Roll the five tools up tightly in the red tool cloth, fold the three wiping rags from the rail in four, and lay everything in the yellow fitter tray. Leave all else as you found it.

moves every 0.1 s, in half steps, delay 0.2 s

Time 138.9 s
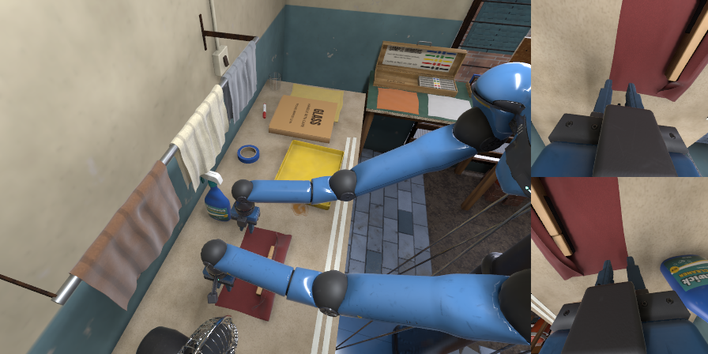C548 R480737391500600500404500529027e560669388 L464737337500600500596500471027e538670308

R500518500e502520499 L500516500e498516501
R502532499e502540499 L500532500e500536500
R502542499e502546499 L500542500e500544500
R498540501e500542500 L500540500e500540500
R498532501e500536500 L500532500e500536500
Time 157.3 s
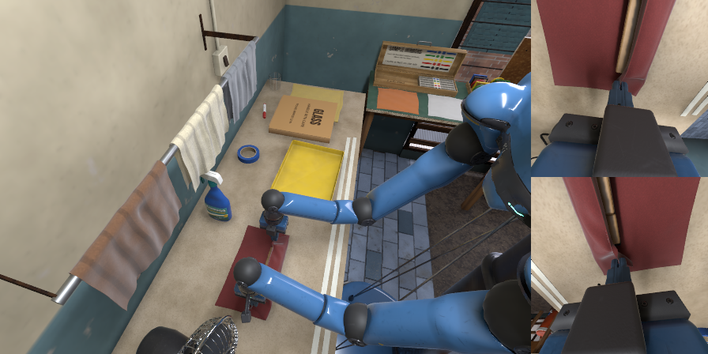C548 R507743386505600499405505530001e582701386 L489743326505600499595495471002e559702299

R497502503 L496500499
R494504502499500496500 L494502500499500496500
R494504502498500494500 L494504500498500494500
R493502505498500494500 L494504500498500494500
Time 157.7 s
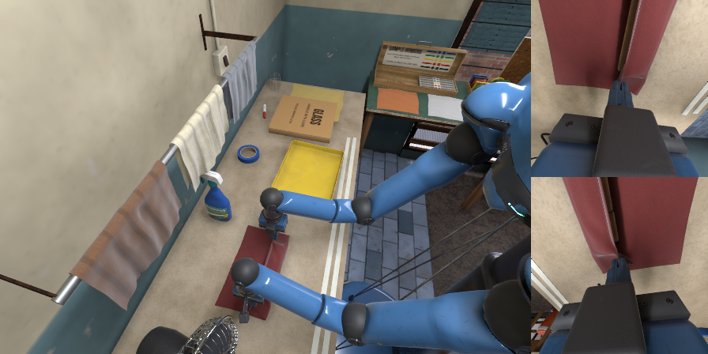C548 R506744386506600498405506530001e581700387 L488743326506600498595493471002e557701299

R495504504498498494500 L494504502498500494500
R496502501499498496500 L496502501
R498502501499500498500 L496502501499500498500
hold
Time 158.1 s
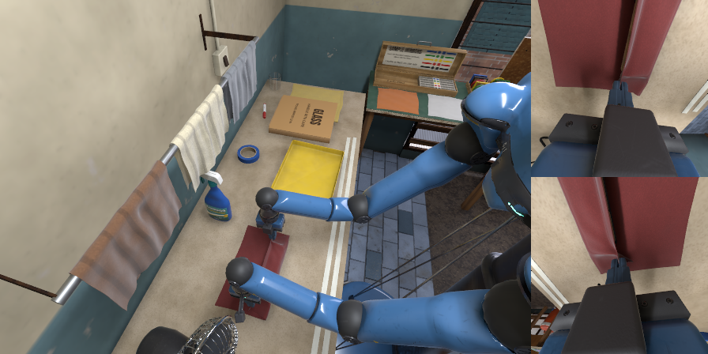C548 R505744387511599497405511529001e578698387 L486745326511599497595489471002e554698300

hold
R500498500
R500498500499500498500
hold
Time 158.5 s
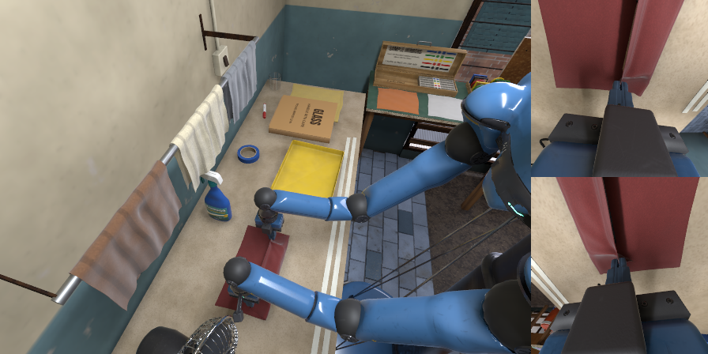C548 R505745387511599496405512529001e577697387 L486745326512599497595488471002e553698301

hold
R500502500 L500500500499500498500
R498504501 L500502500
R498508501501500497500 L498506501499500496500
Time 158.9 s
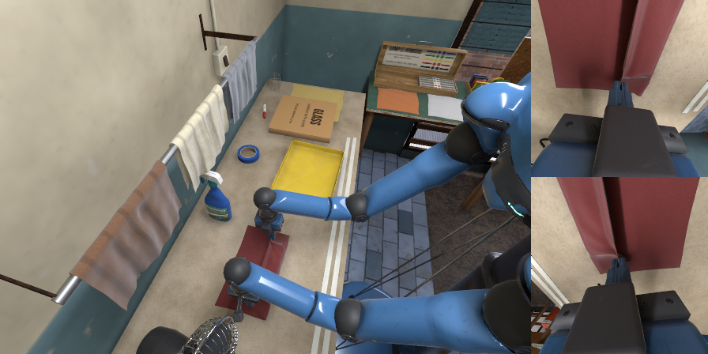C548 R505745387512599496405512529001e577697387 L486745326512599497595487471002e553698301

R498510501501500496500 L498510501
R496512501498500494500 L498512501497500497500
R496512501498500494500 L498512501496500495500
R498512501499500496500 L496510501498500494500
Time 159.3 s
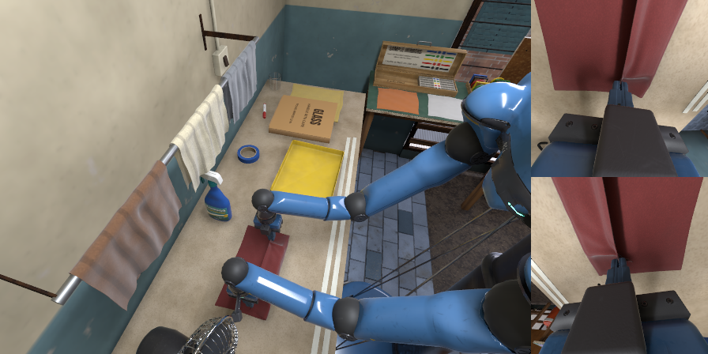C548 R504747387515599496405515529001e575696387 L485747326515599495594485471002e552697301

R498510501499500496500 L496510501499500496500
R498508501 L498508501499500498500
R498504501 L500504500499500498500
L500502500
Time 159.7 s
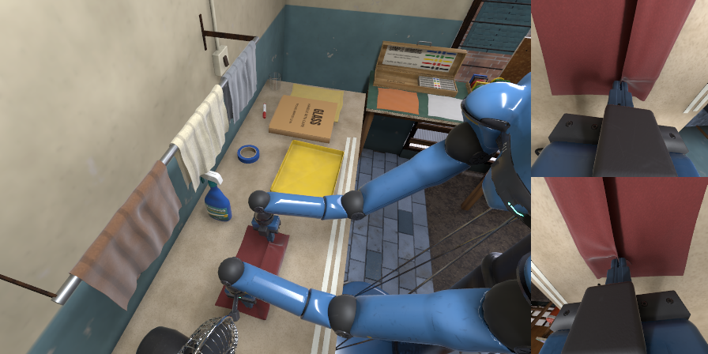C548 R503749387518598495406519528001e573694388 L485749327518598494594481471002e549695302

hold
hold
hold
R500500500499500498510 L500500500500500500506
R500500500499500498506
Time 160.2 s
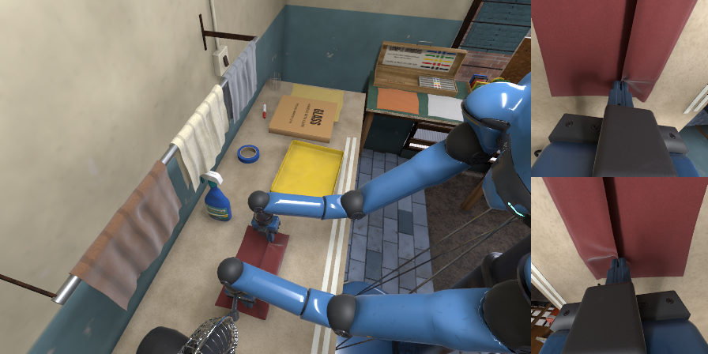C548 R503750387518598495406518528001e573694388 L485750327518598494594481471002e549694302

hold
hold
hold
hold
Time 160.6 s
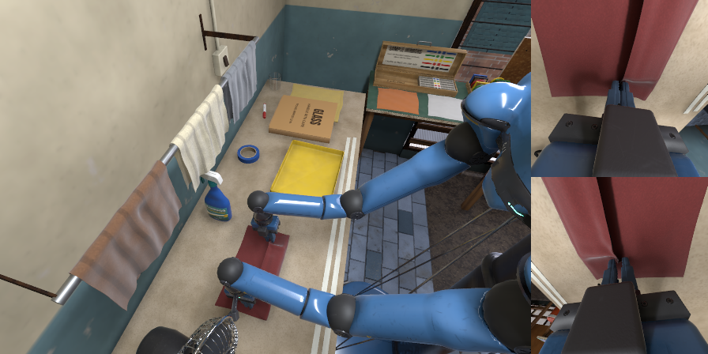C548 R503750387518598495406519528005e572693388 L485750327518598494594481471006e549694302

hold
hold
R500500500500500500507 L500500500500500500507
hold
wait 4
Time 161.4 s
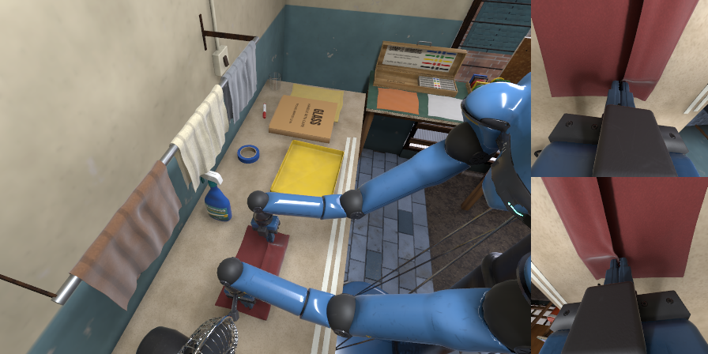C548 R503750387519598495406519528012e572693388 L485750327518598494594481471008e549694302

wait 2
R500498500501500502500 L498498501
R498498501 L496498501
R494498502501500502500 L494498502501500502500
R492498503501502504500 L492498503501500504500
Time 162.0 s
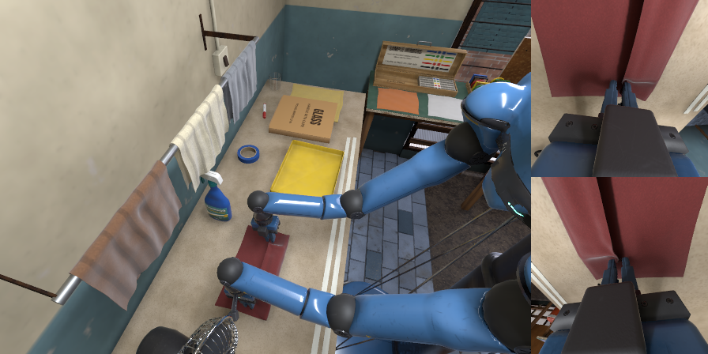C548 R503750387518598495406518528012e573694388 L484750327518598494594481471013e548694303

R491496503 L491496503501500504500
R491496503501500504500 L491496503502500506500
R489496504 L489496504504500505500
R488496502501500504503 L487496505503500503503
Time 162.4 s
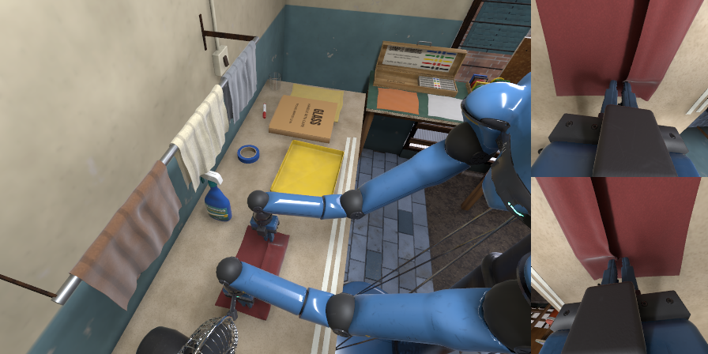C548 R501749388516599495406516529012e572693388 L482749328516599495594483471013e548694303

R484492503502500506500 L486492507501500504500
R482490502502500506505 L484490508500500506505
R478488503502500506500 L481488511502500506500
R473486503503500508508 L479486514502500506507
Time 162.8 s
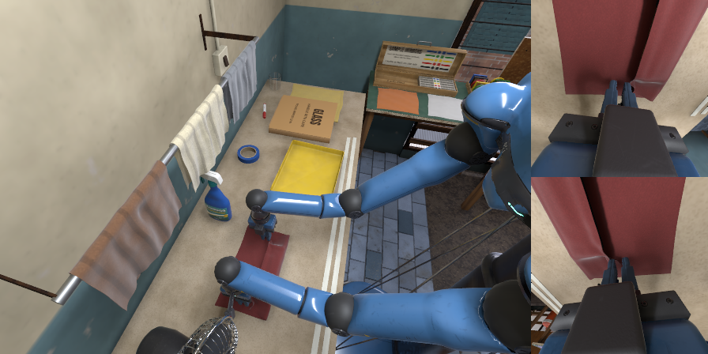C548 R498748389512599497405513529012e570692388 L479748329513599496595487471013e547692303

R473488503501500508500 L477488514503500508500
R475492502502500506500 L477492512503500508500
R473496503502500506500 L477498512502500506500
R472502504502500506503 L476502515502500506503
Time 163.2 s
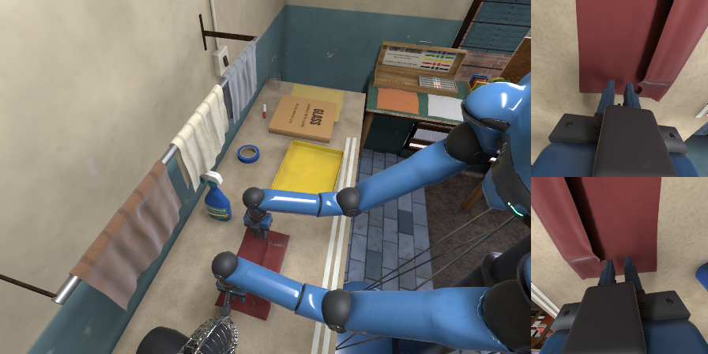C548 R492746390507600498405508530020e568689388 L474745332507600498595492471020e544690305

R472508504502500506500 L474506516502500506500
R472508504502500506500 L476510515502500506500
R473510503502500506500 L475510513502500506500
R475510502500500506504 L479510512501500504504
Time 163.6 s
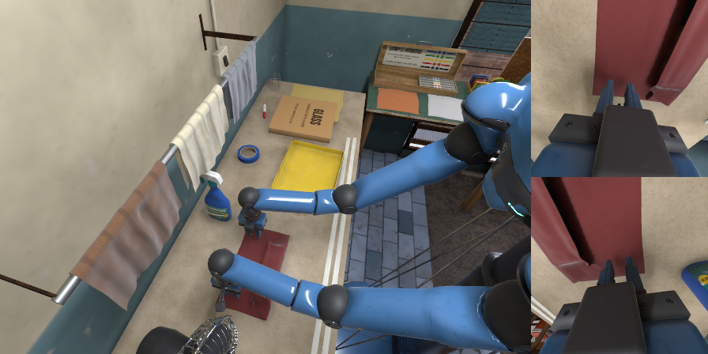C548 R486747390503600500405503530023e563684388 L469747335504600499596496471023e541686307

R484508501 L484506510501500504500
R490504501501500502500 L489504506
R496502501 L495502504
hold
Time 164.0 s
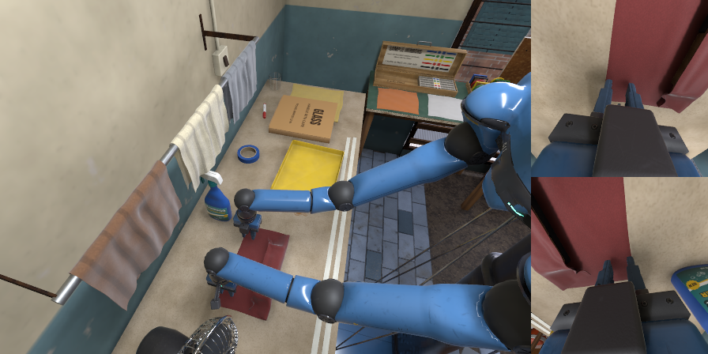C548 R481749391501600500404501530027e560681388 L464749337501600500596499471027e538682308

hold
R500498500
R500498500500500500497 L500500500501500502497
R498502501500500500497 L499502498499500503497
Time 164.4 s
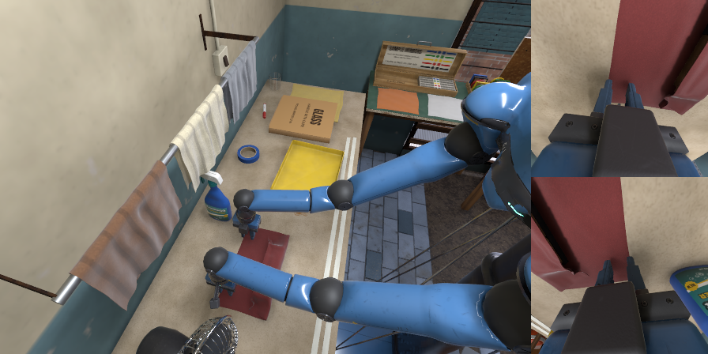C548 R481749391500600500404500530027e560681388 L464749338501600500596499471027e538681308

R498504501 L497504497
R496506501 L495508498
R496510501 L492508496500500500497
R494510500 L494510496
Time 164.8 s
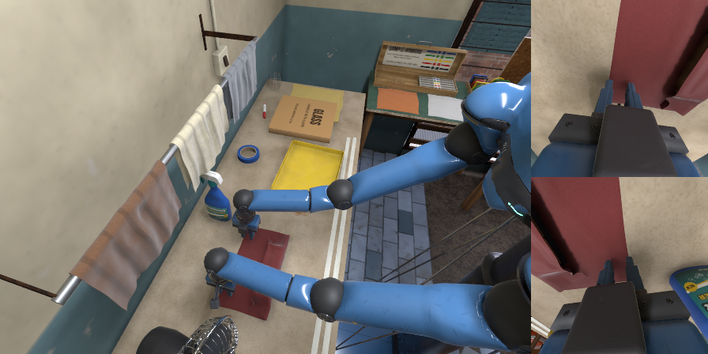C548 R480750391500600500404500530024e559679388 L463750337500600500596500471024e537681308

R494510500501500502496 L494510496
R496508501 L495508498
R500506500 L496504499
hold
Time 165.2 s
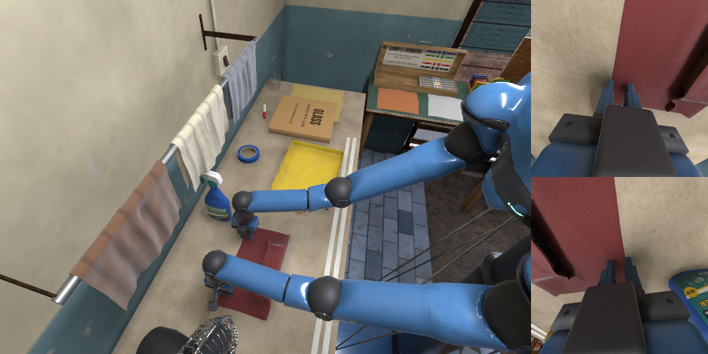C548 R479752391500600500404500530020e558677388 L462752336500600500596500471022e535679308

L499498498500500500497
hold
hold
hold
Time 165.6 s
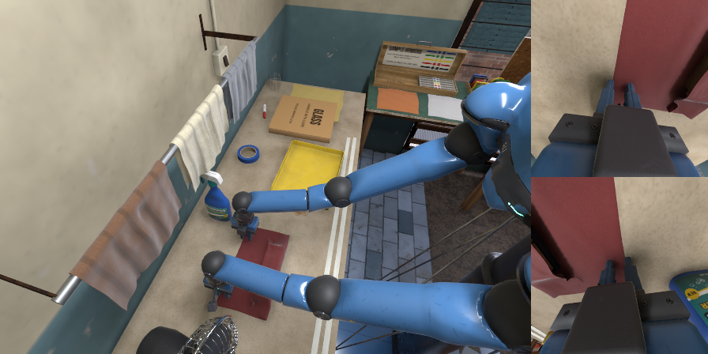C548 R479752391499600500404499530020e558677388 L462752336500600500596500471020e535678308

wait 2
R500500500 L503502501
R500502500
R500504500 L500502500
R500506500 L500504500
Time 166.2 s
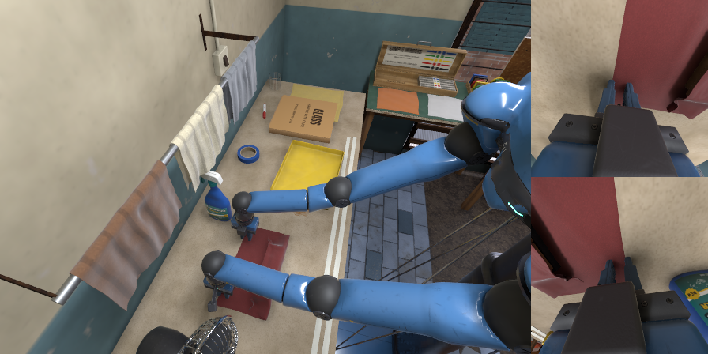C548 R479753391499600500404499530020e557677388 L462753336500600500596500471019e535678308

R500506500500498500496 L500504500500500500497
hold
R500506500499500498496 L500506500
hold
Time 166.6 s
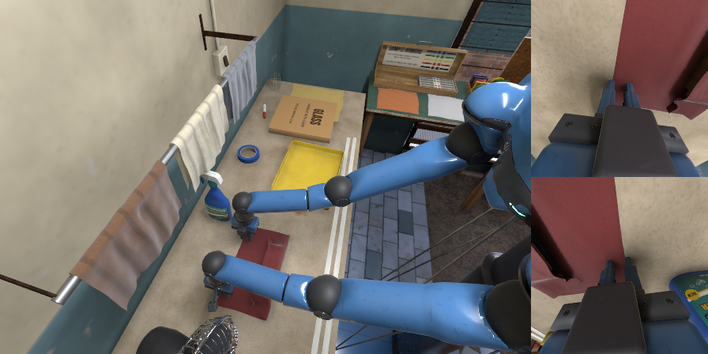C548 R479753391499600501404499529020e557676388 L462753336500600500596500471019e535678308

hold
L500508500
hold
R501508502500500500500 L500506500
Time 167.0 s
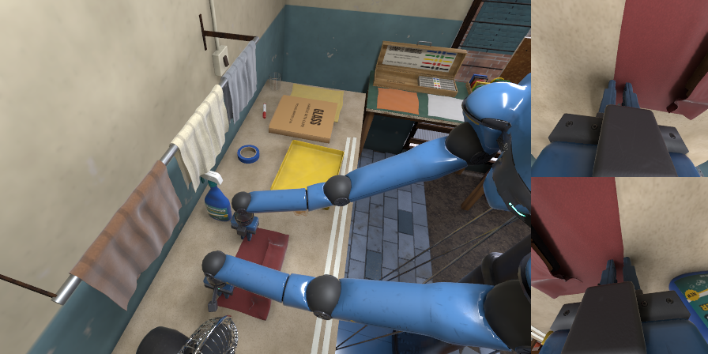C548 R479753391500600500404500529016e556675388 L462753336499600500596500471017e535678308

hold
hold
R500506500
L500508500
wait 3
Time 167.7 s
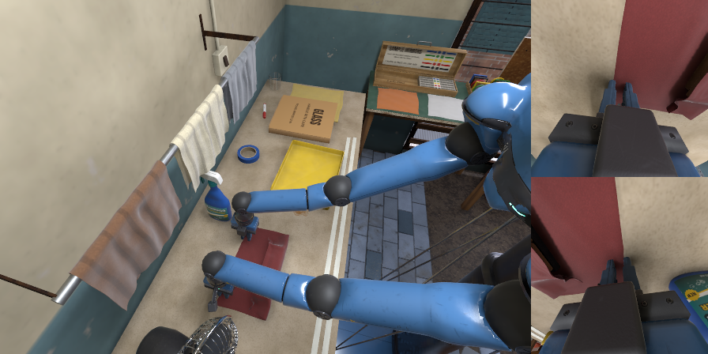C548 R479753391500600500404499529016e557675388 L462753336500600500596500471016e535678309

L500506500
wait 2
R503508501 L500508500
hold
R500506500
hold
R500508500
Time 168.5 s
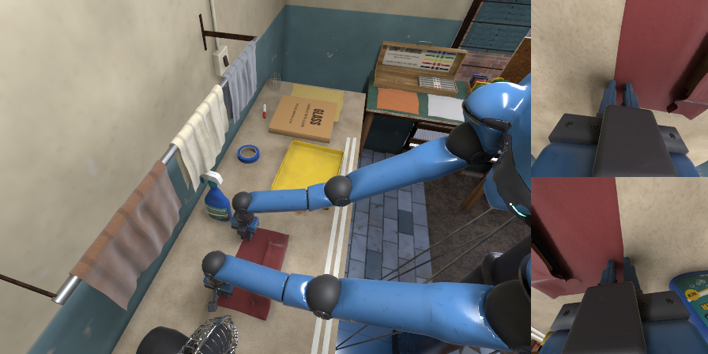C548 R479753391499600500404499529016e557676388 L462753336499600500596500471016e535677309

L500506500
hold
L500508500
hold
R501506502
hold
R500508500
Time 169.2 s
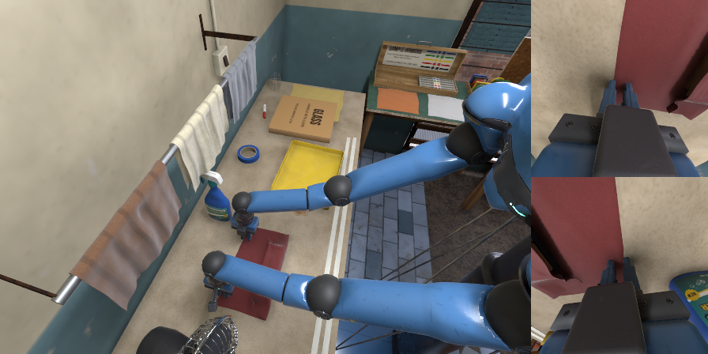C548 R479753391499600500404499529016e557676388 L462753336499600500596500471016e535677309

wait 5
R500506500
hold
hold
R500508500
hold
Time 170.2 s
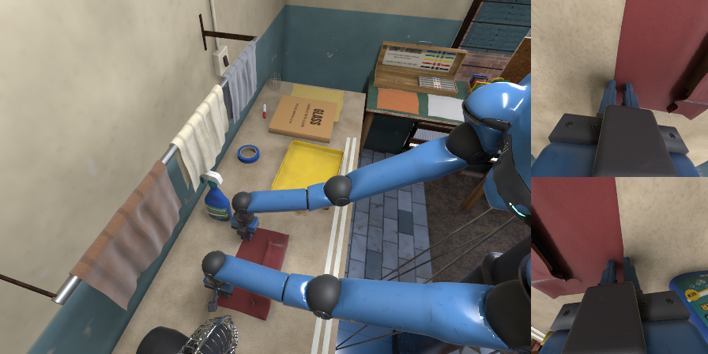C548 R479753391500600500404499529016e557676388 L462753336499600500596501471016e535678309

L500506500
hold
L500508500
hold
R500506500
hold
hold
R500508500
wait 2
R502508499500500500495 L502508499500500500496
hold
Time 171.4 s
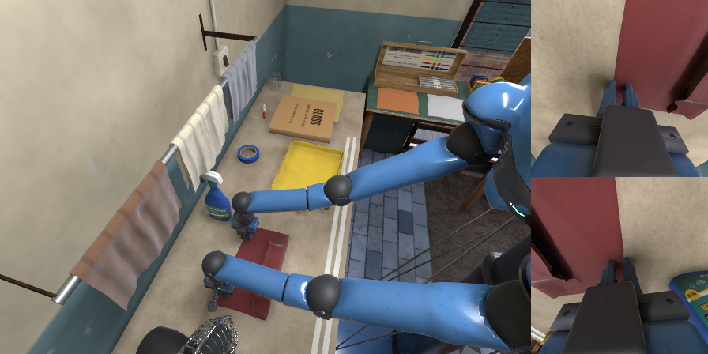C548 R479753391500600500404499529016e556675388 L462753336499600500596501471016e535677309

R504506501500500500492 L504508499500500500492
R506508500 L506508498
R506508498499500498500
R506508498499500498497 L506508498499500498497
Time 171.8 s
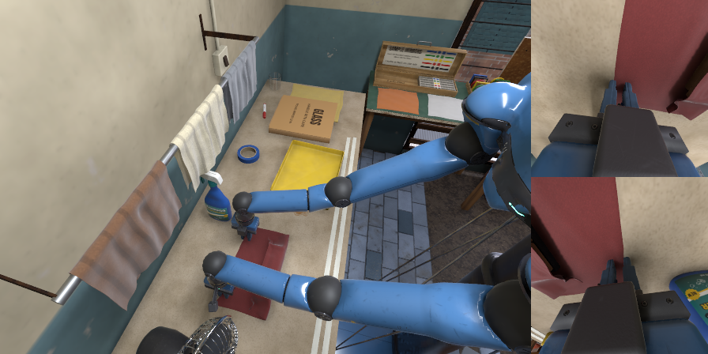C548 R479753391499600500404499529007e558678388 L462753336499600500596501471007e536679308

R506506498
R506508500 L505508496
R506508500 L507508495
hold
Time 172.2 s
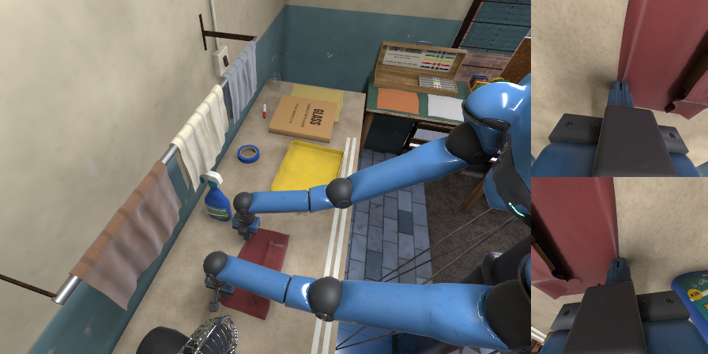C548 R480753391499600500404499529002e559679388 L463753336499600500596501471002e536680308

R506508500 L506508498
hold
hold
L501506497
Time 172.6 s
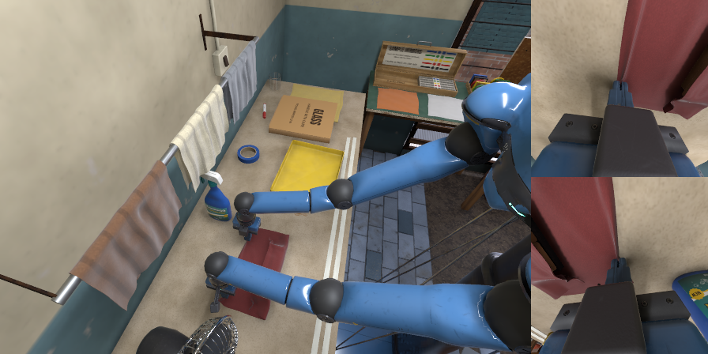C548 R481753391499600500404499529002e560680388 L463753336499600500596501471002e537681308

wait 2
R504502501500500500500 L503502497498500501500
R504496501501500502500 L503496497499500503500
R504488499501500504500 L504488499501500504500
R504478499502500506500 L506478498503500508500
R506476498505500507500 L508474497503500509500
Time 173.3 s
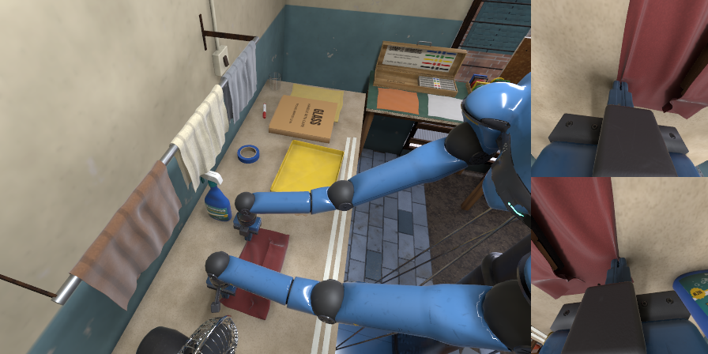C548 R481752391498600500404498529002e562683388 L464752336498600500596502471002e540684307

R506474498505500509500 L508474497503500509500
R510474499504500511500 L509474497501500510500
R514476497503500514500 L513476495502500512500
R515474495505500515500 L517474494505500515500
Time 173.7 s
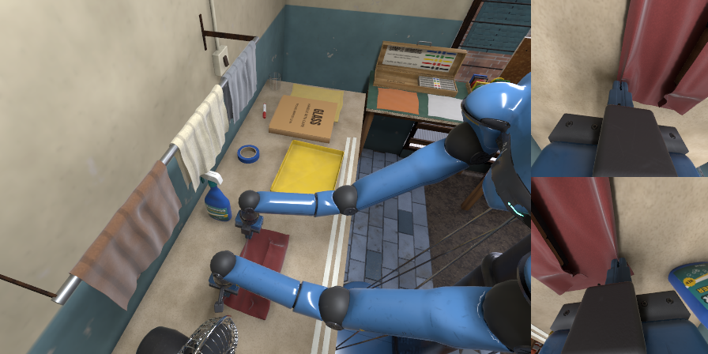C548 R482746390491600503405491529002e568689387 L465746335491600503595509471002e546691305

R521472493506500517500 L521472493506500517500
R523472494506500517500 L523472492504500518500
R521476495505500515500 L521476495504500518500
R516482497504500511500 L516482497505500513500
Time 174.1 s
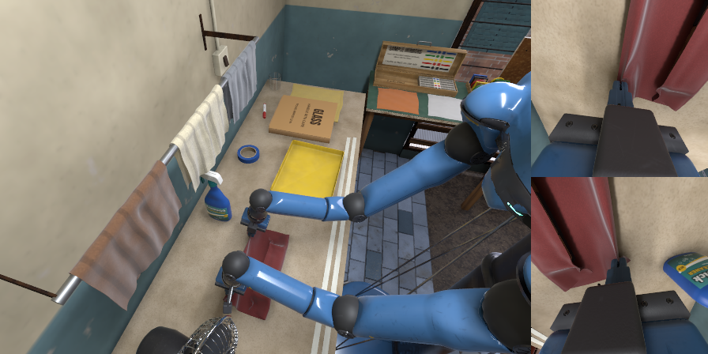C548 R486741389479598507407478528002e578698385 L469740334479598506593522471002e556699301

R510490499503500508500 L509488497503500508500
R504496499501500504500
hold
hold
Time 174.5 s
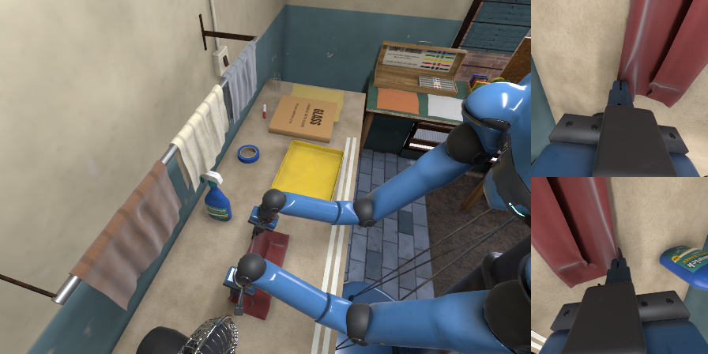C548 R489737388471595509409470528002e583701385 L472737333471595509591531472002e561703299

hold
hold
R506494500501500502500 L506494498501500504500
R512488498502500506500 L511490496502500506500
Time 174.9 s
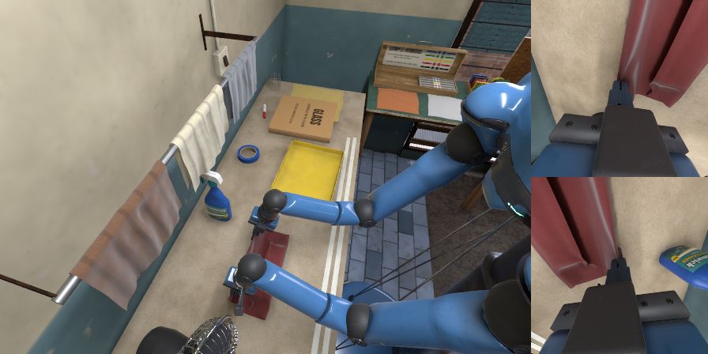C548 R489737388471595509409470528002e583701385 L472737333471595508591530472002e560703299

R520484495503500509500 L519484493503500509500
R525480493505500513500 L525480491505500513500
R531476491503500516500 L530476489505500515500
R533476491504500518500 L532476489506500517500
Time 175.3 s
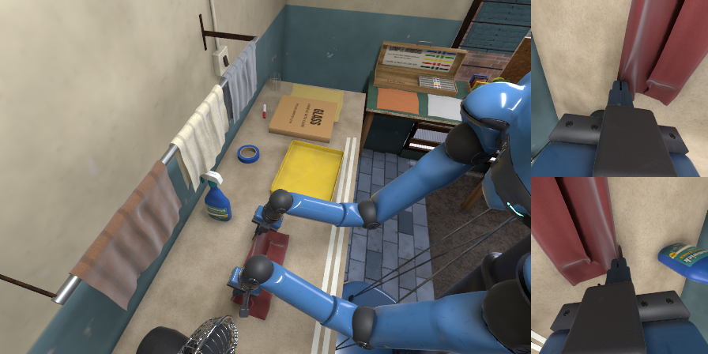C548 R493734387465593511411463527002e589705384 L476734332464593511589537473002e567706297

R532482493506502517500 L530484489504500518500
R530490494505502515500 L528490488503500516500
R527496493505500515500 L528496488505500515500
R527500493505500515500 L526500489505500515500
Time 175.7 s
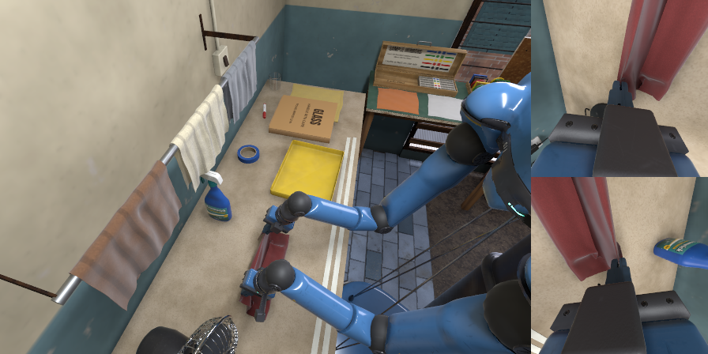C548 R500730385453587514417451526002e601710383 L483730330453587515583549474002e578711293

R530502494506500517500 L528502490503500516500
R532502493506500517500 L530502489504498518500
R530504494505500515500 L528502490506498517500
R525504493505500513500 L524504490505500513500
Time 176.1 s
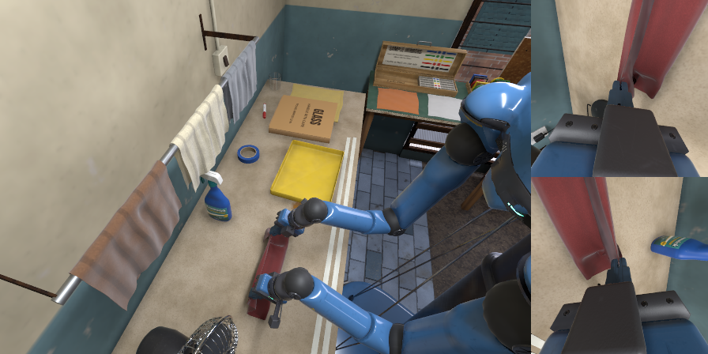C548 R506730383442580517424440524002e613714383 L489730328443580518576560477002e590714288

R518504496503500509500 L516504492501500510500
R510504499502500506500 L509504495501500508500
R504502501 L503502497
hold
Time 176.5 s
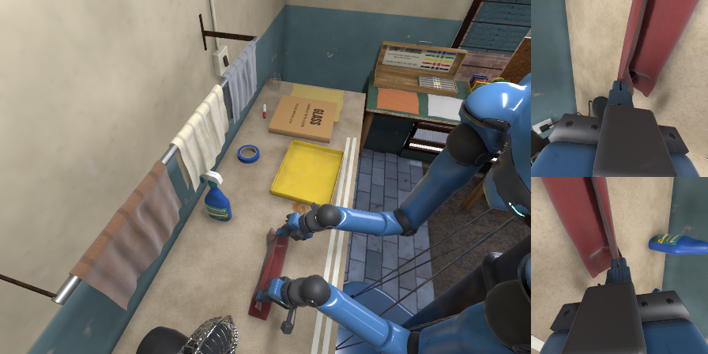C548 R510730382436575519429434522002e621715384 L493730326436574520571567478002e599715284

hold
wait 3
R503502501503502501500 L502502499
R506506500503502503500 L506506498501500502500
R511510496502500506500 L511510496501498504500
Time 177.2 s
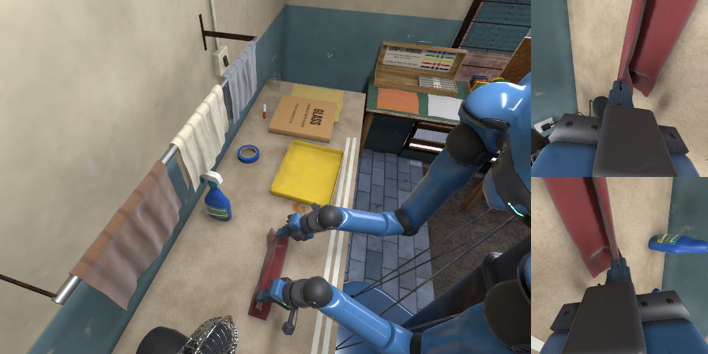C548 R511730382436574519429433522002e622715384 L494731326436574520571567478002e600716284

R516512497502500506500 L515512495500498506500
R520514495502500506500 L517514494500500506500
R519518493503500508500 L519516493502500506500
R517518494505502507500 L517516494502498506500
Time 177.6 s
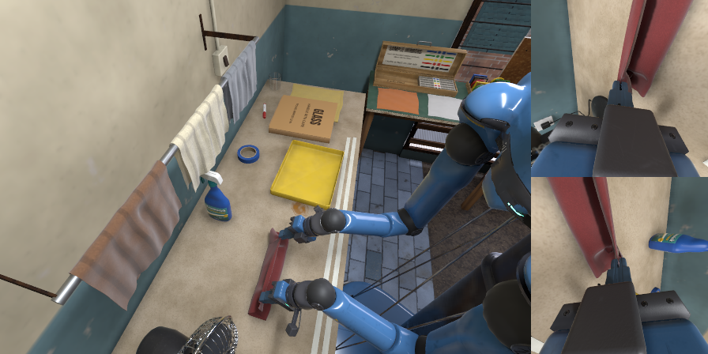C548 R513733381433572520432430521002e628716385 L496733326433572520568570479002e605716281

R515518495502502506500 L515518495500500506500
R513520495501500504500 L514518497502500506500
R509520497501500504500 L512520498502500506500
R509522497501500504500 L509522497
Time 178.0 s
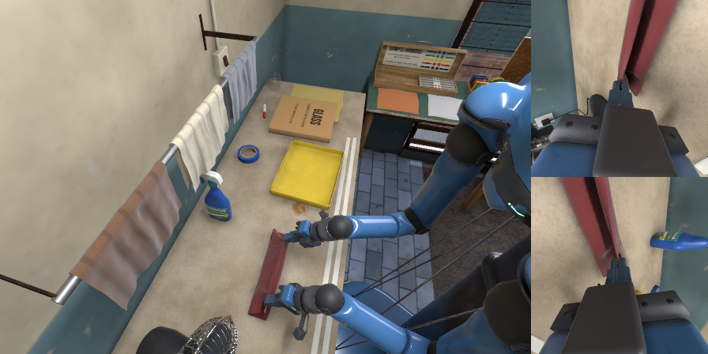C548 R517736380430568522435426520002e634716386 L500736324430568521565573480002e612715278

R509524497501500504500 L509522497501500504500
R509522497501500504500 L509522497501500504500
R508520497501500504500 L508520497501500504500
R506514500 L506514498
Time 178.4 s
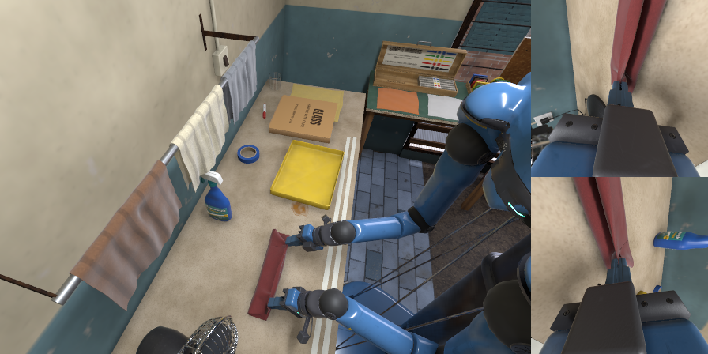C548 R519741379428565523437424519002e638715388 L502741324428566522563575481002e616715276

R504508501501500502500 L504510499
R502504499
hold
hold
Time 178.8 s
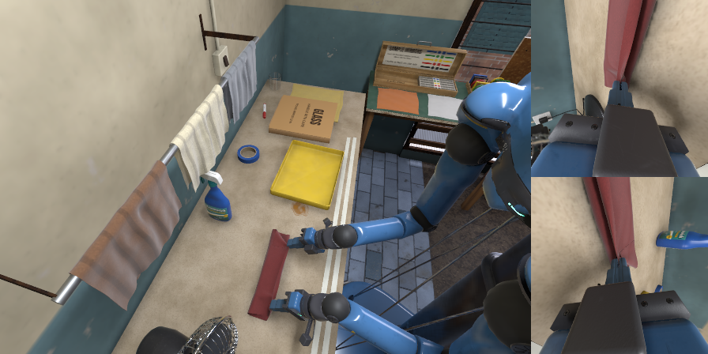C548 R520744379427564523439423519002e639715388 L503744324427565522562576481002e617714275

R498494501 L498494501
R498488501 L498488501
R496482501 L496480501
R494476502 L494476502
